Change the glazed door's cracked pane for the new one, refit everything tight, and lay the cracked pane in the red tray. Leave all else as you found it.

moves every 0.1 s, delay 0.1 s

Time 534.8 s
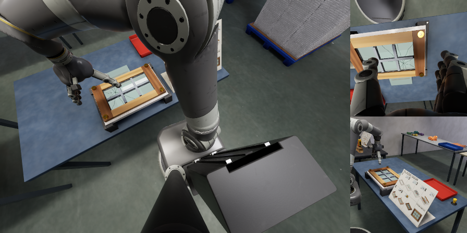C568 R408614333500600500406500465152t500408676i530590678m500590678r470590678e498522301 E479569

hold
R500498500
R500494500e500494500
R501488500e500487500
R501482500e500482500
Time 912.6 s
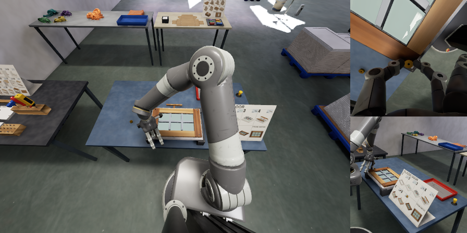C556 R456688346500600500545500411019t500478676i530621661m500520678r470621660e523549326 E511557

R500500500500503500500t500516494i500491507m500474489r500492506
R500499500500520500500i500494504r500492506
R500499500500540500500i500497502r500492506
R500499500500550500500r500492505
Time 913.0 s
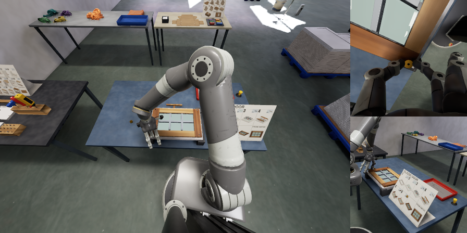C556 R456688346501600500514500401018t500479675i530607671m500520678r470612667e521548324 E511557

R500499500500552500500r500492505
R500500500500553500500
R500499501501553500500i500502498m500474489r500493504
R500499501501553500500
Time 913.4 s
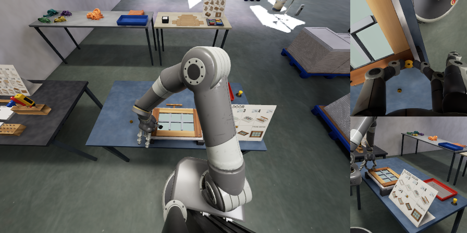C556 R456688346500600500437500422018t500479675i530605672m500520678r470604672e516545319 E511557

R500499501500553500500
R500500501500553500500r500497501
R500500502500554500500
R501499502501554500500r500497501
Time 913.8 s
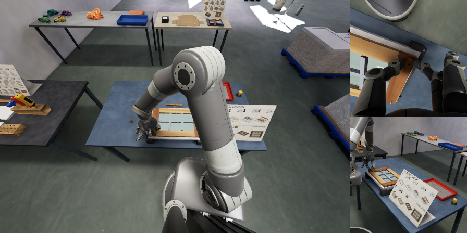C556 R456688346500600500400500495018t500479675i530602674m500520678r470598675e510543314 E511557

R501499502501553500500r500496501
R501500501500553500500
R502500501500553500500
R502499501500553500500
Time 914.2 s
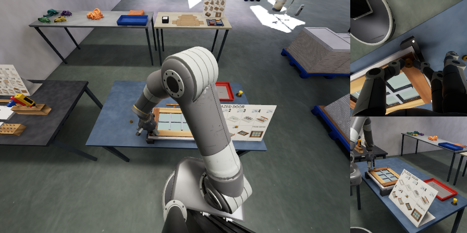C556 R456688346500600500429500570018t500479675i530602674m500520678r470594676e504541308 E511557

R502500501500553500500
R502500501500553500500
R503500501500553499500
R503500500500554499500
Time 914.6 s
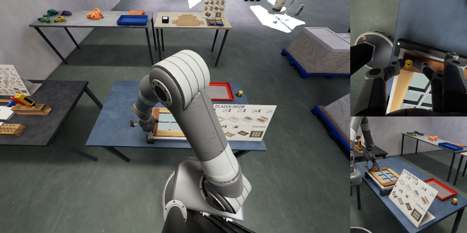C556 R456688346500600500504500600018t500478676i530602674m500520678r470594676e498541303 E511557

R503500500500554500500e484501483
R503500500500553500500
R503500499500553499500t500513495i500506497m500478491
R503500499500553499500t500506498i500502499m500491497
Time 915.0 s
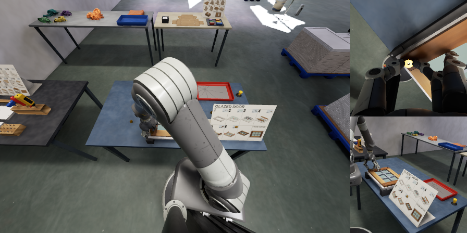C556 R456688346500600500577500564018t500478676i530603674m500520678r470594676e491542296 E511557

R502500499500550499500t500499500i500499500m500501500
R502500499500516500500t500498500m500502500
R502500499500472500500t500497500i500498501m500503500
R502500499500451499500t500496500m500503500
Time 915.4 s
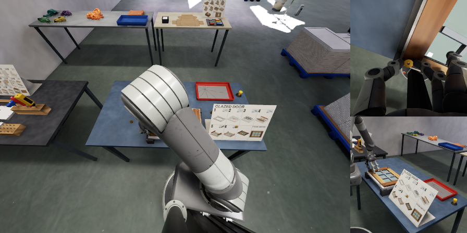C556 R456688346500600500588500547024t500475676i530602674m500522678r470594676e490542294 E511557

R501500500500446500500t500496500i500510494m500504500r500512494
R500500500500446500500i500515490r500517491
R500500500500447500500i500512492r500521488
R500500500500447500500i500508494r500515490
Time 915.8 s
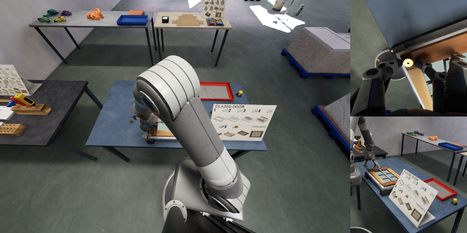C556 R456688346500600500525500597031t500472676i530614666m500526678r470610668e496541300 E511557

R500500500500447500500i500506495r500512491
R501500500499447500500i500506495r500509493
R501500500499447500500i500505496
R500500500500447500500i500505496
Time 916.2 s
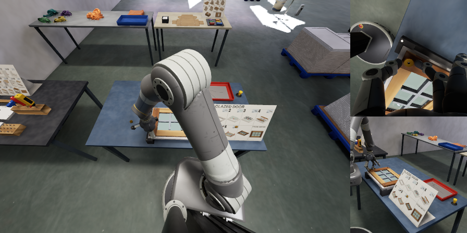C556 R456688346500600500444500583031t500471676i530620661m500526678r470624658e502541306 E511557

R500500500500448500500i500505496r500501499
R500500500499448500500
R500499500499447500500
R500499500500447500500
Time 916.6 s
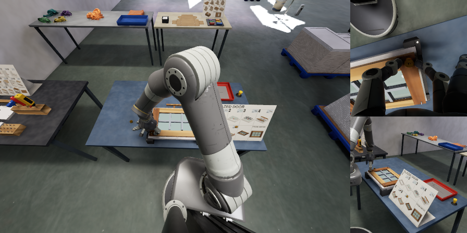C556 R456688346500600500401500515031t500471676i530624658m500526678r470624657e509542312 E511557

R501500500500448500500
R501501500500447500500
R500500500500447500500
R500500500500448500500
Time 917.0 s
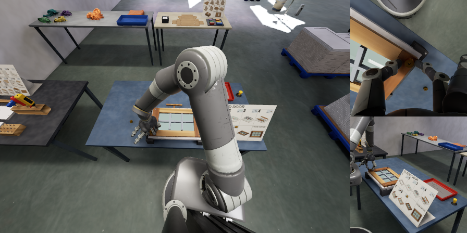C556 R456688346500600500423500437031t500471676i530624657m500526678r470625657e515544318 E511557

R500500500500447500500
R500500500500447500500
R500500500500447500500t500503500m500497500
R500500500500448500500t500506500m500494500
